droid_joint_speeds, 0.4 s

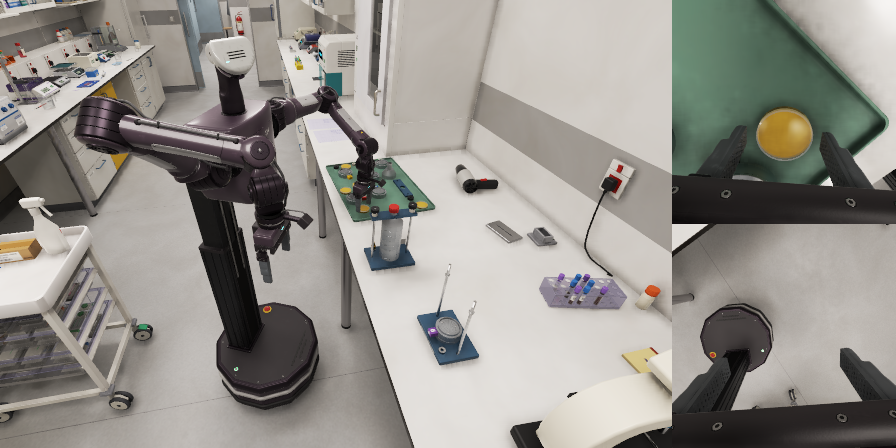R joints 15 134 -8 131 -66 37 130, 324 -378 315, 0 0 -100, 0 -100 0, 110. L joints 92 66 -122 102 -61 -5 99, 416 356 29, 0 0 -100, -42 -91 0, 73. Torso joints 858. Base. Camera 630 -964 901, -20 78 -59, 97 25 -1

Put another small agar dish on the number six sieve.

[0.00, 0.00, 0.00, 0.00, 0.00, 0.00, 0.00, 0.00, -0.04, -0.04, -0.01, -0.05, 0.03, 0.01, -0.01, 0.52, 0.000, 0.000, 0.000, 0.000]
